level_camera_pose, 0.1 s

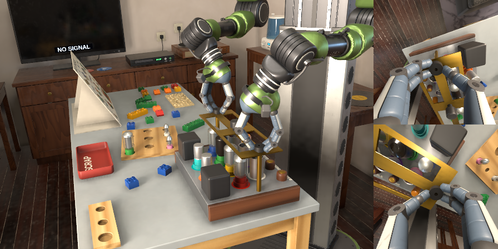R 73 390 1079, -1 100 0, -79 -1 61, 17, tips 0 -19 145, 12 17 146, -12 15 146. L 155 390 804, 2 100 0, -99 2 10, 17, tips 0 20 144, 12 -15 146, -12 -14 145. Base. Camera 570, -2 38 93, 100 6 0
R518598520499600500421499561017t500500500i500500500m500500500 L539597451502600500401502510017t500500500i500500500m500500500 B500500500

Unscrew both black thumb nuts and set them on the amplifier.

R518597520500600500402500519003t500506498i500496499m500496498 L538597451500600500406500465002t500496499i500504499m500504499
